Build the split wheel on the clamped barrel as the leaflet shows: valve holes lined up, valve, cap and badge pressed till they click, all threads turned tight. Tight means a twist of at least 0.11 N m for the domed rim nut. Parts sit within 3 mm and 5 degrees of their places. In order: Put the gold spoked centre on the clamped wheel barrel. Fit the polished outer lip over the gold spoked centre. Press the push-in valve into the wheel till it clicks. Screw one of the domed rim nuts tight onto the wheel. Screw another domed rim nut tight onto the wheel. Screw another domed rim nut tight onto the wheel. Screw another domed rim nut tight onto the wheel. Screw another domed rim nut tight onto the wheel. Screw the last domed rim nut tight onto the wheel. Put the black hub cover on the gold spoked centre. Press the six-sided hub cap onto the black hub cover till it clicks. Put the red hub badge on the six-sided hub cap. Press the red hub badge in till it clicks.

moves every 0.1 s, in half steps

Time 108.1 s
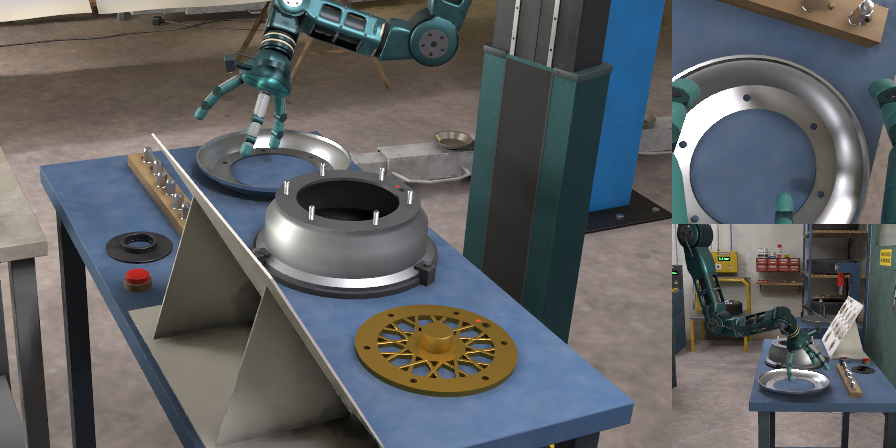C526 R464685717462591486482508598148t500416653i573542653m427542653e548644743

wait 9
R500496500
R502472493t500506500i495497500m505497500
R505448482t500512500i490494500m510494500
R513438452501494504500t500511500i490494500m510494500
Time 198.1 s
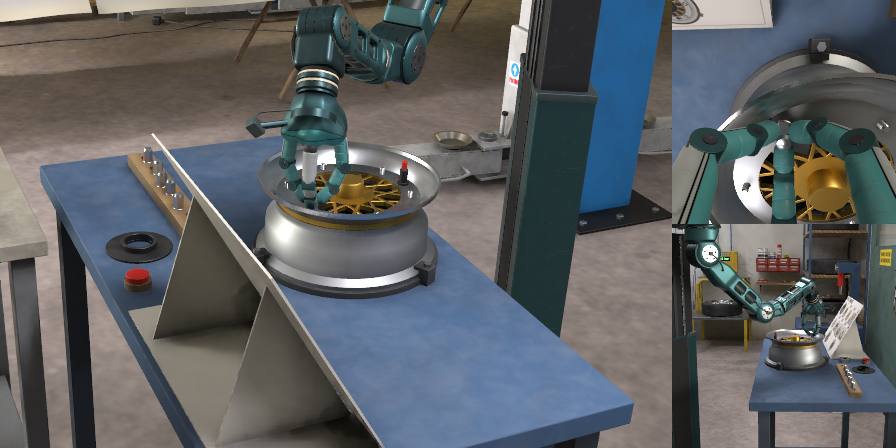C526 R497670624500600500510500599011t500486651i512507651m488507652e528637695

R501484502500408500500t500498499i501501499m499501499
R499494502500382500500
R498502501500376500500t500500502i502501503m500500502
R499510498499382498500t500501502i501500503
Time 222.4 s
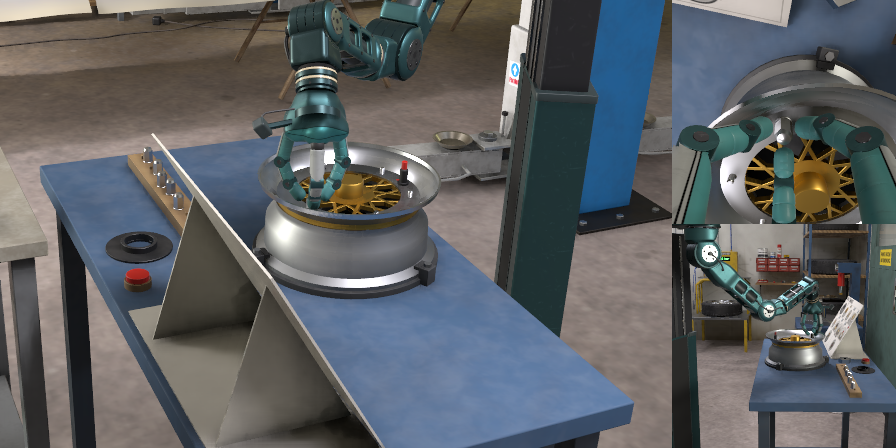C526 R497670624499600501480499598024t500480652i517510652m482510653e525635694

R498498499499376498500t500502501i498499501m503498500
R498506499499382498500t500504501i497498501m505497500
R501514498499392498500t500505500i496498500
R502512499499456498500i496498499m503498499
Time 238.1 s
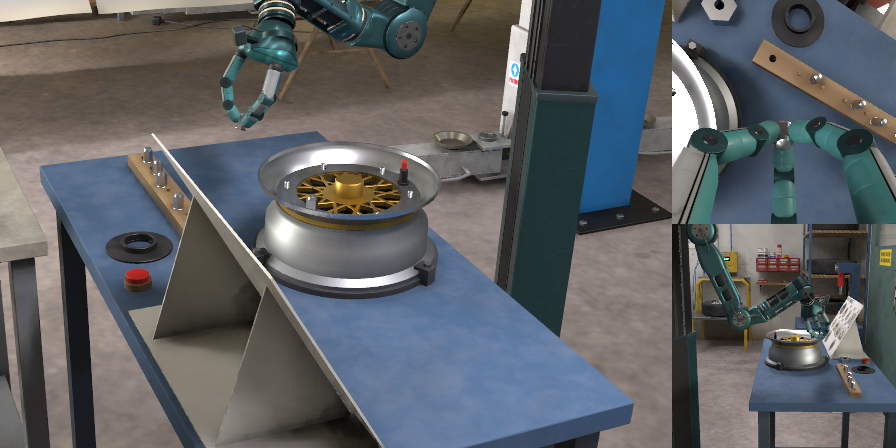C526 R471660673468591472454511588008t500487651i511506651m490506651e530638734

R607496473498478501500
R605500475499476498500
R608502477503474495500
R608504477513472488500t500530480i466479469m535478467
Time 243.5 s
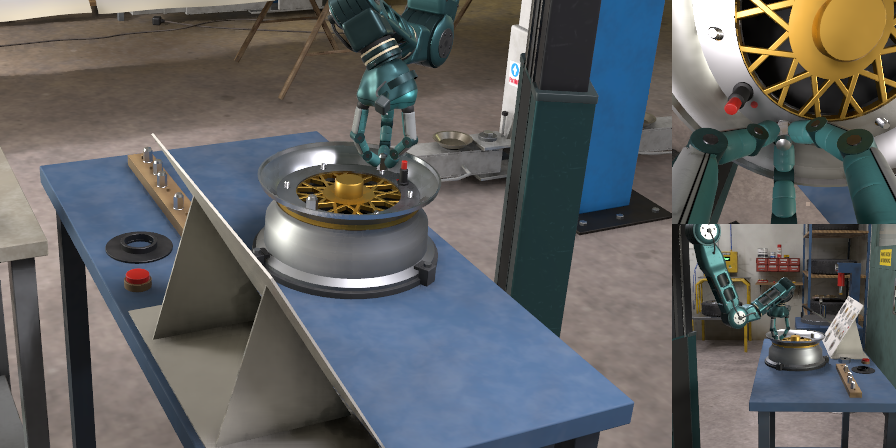C526 R524670663500600500420500561009t500487651i511506651m490506652e542639724

R500508500i476482481m525481480
R500506500i476482481m525481480
Rt500525485i473480477m528480476
Rt500528482i470479472m531478471
Rt500530479i467477468m534477467
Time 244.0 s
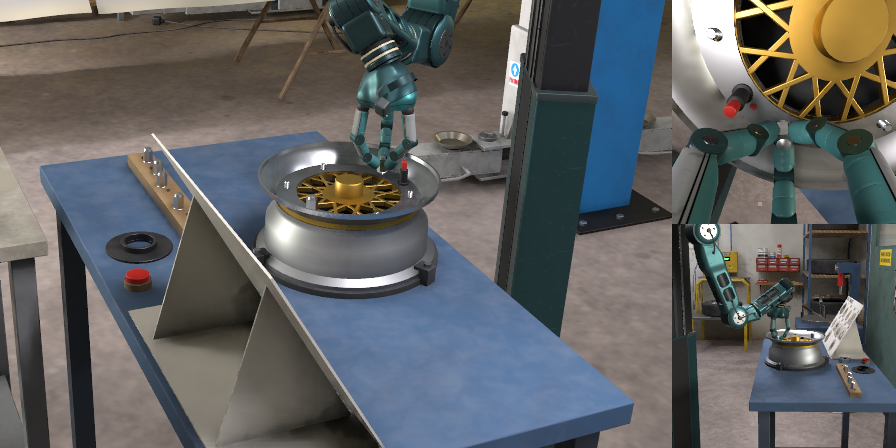C526 R524671663500600500420500561008t500487651i511506651m490506651e542639725

R500502500500518500500i467477468m534477467
R500502500500556500500i467478468m534477467
R500502500501588502500i467478469m534477468
R500502500501600502500i467478469m534477468
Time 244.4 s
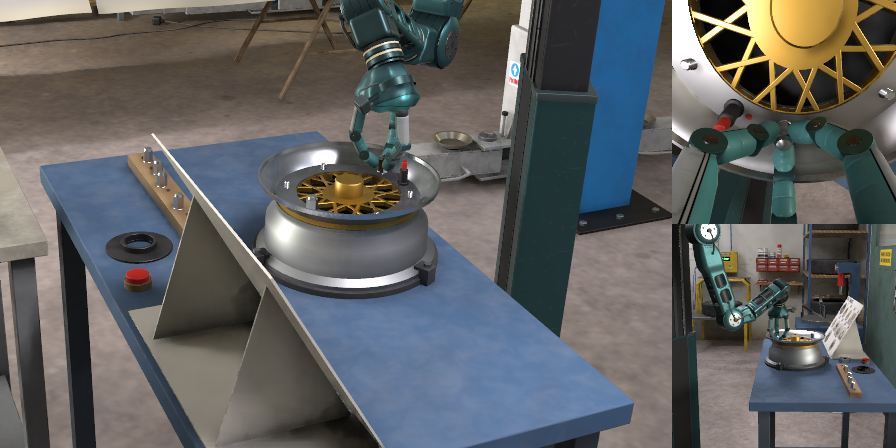C526 R524671663500600501453499588008t500487651i511506651m490506651e545641728

R500504500500602500500i467478469m534477468
R500504500500602500500i467478469m533477468
R500498500501584502500t500518490i480486485m521485484
R500486500499544502500t500502499i498498499m502498499
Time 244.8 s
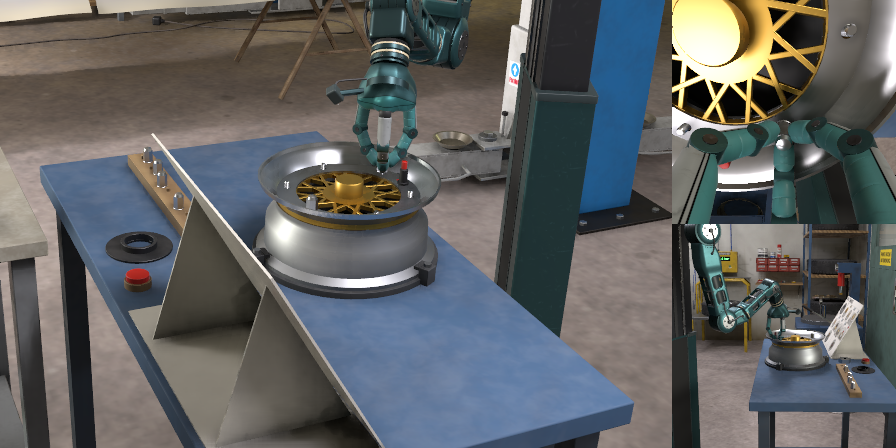C526 R524671663501600501514499599009t500487651i511507651m490506652e550643733

R498478501499496502500t500499500i501500500m499500500
R498476501498448501500t500499500i501500500m499501500
R498484501500416500500t500499499i501501499m499500499
R501496502502402499500t500497500i502501500m499501500
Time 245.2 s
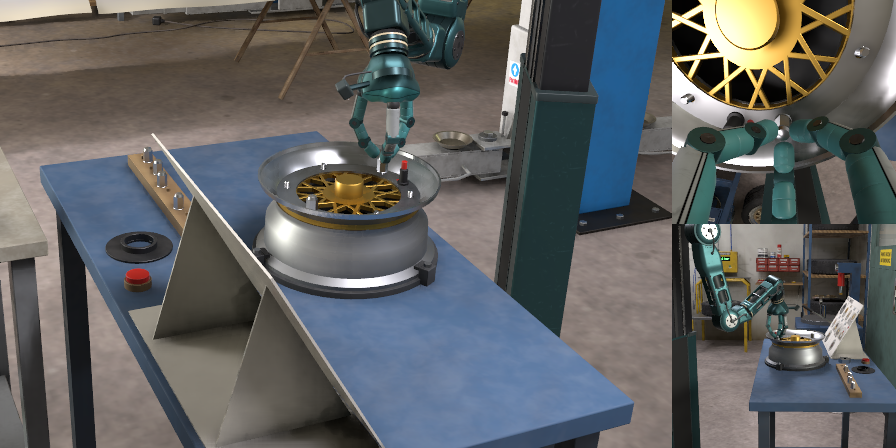C526 R524667663500600501474499597013t500485651i513507651m488507652e548642731

R499506498499398498500t500500501i501500501m499500500
R499518498499398498500t500506498i492496497m509495496
R499522498499418498500t500499501i501501501m500500501
R500514500500458500500t500502499i497498499m504498498
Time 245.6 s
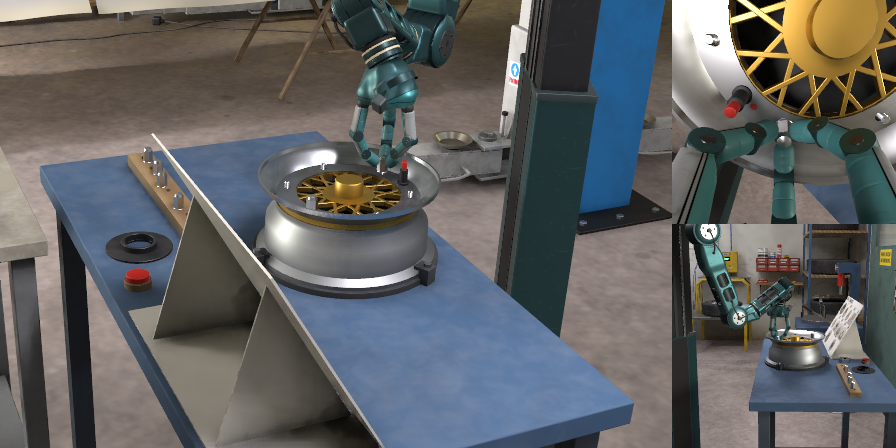C526 R524670662500600500422500562013t500485652i513508652m488507652e543640725

R500508500502506499500t500514493i482490489m519489488
R500502500502554499500t500526484i469482475m532482473
R500500500500586500500t500528481i466480470m535480468
R500500500498600501500t500524485i470483476m530482475
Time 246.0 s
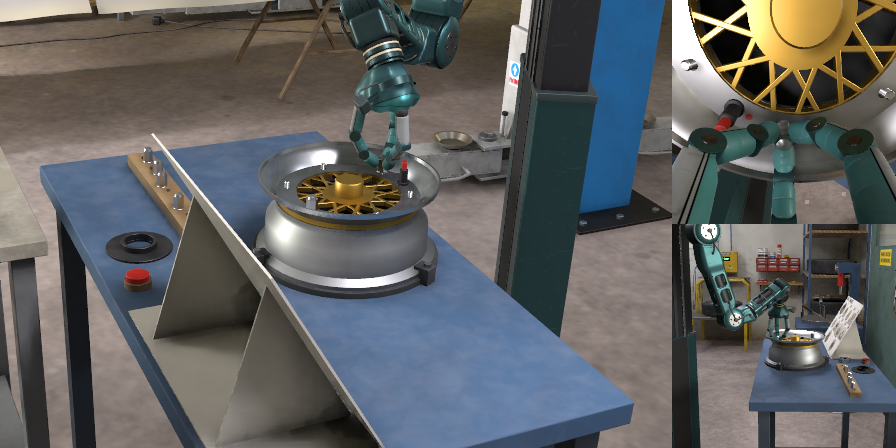C526 R524671663500600501453499588008t500487651i511506650m490506651e545641728

R500500500499602502500t500526483i469482473m532481472
R500498500501600502500i468482473m533481471
R500494500500580500500t500515491i481489487m520488486
R500486500498542501500t500502499i498499499m502499499
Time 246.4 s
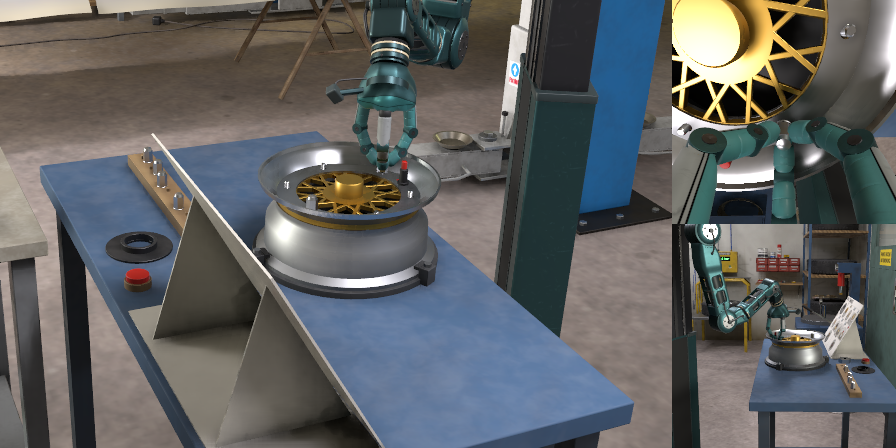C526 R524671662501600501514499599009t500487651i511507651m489506651e550643733

R500480500498496501500t500499500i501500500m499500500
R500478500500446500500t500499500i501500500m499501500
R501486502500414500500t500498500i501500499m499500499
R501498502500400500500m498501500
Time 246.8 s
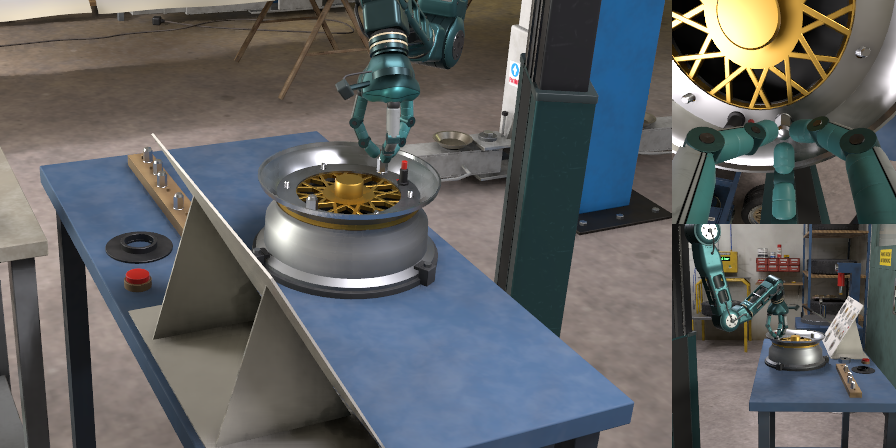C526 R525667663500600500473500596013t500485651i513507651m488507651e548642731

R498506501500398500500t500502501i499499501m501500501
R498518499501400498500t500504499i494497498m507496497
R499522498501420498500t500499501i502501502m500500501
R500516500499458498500t500503499i497498499m504498498
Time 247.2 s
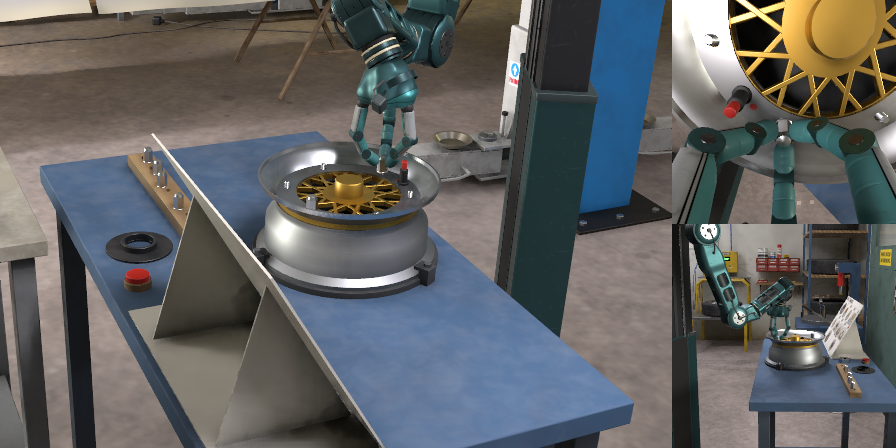C526 R524670662500600500422500562013t500485652i513508652m487507652e543639725

R500510500500506500500t500505498i494496497m507496497
R500502500500554500500t500506498i492495496m508495496
R501500502502586499500t500507497i492495495m509495495
R501500502500598500500i491494495m510494495
